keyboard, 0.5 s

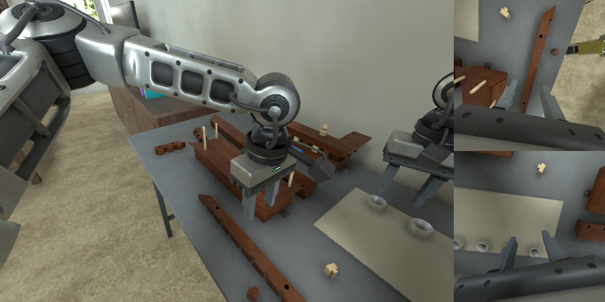R 349 285 281, 0 100 0, -83 0 56, 48. L 63 292 256, 0 100 1, -81 0 -59, 44. Base. Head 24 33. Camera 1247, 0 54 84, 100 0 0

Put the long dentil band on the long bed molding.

L> d11 f29 s33
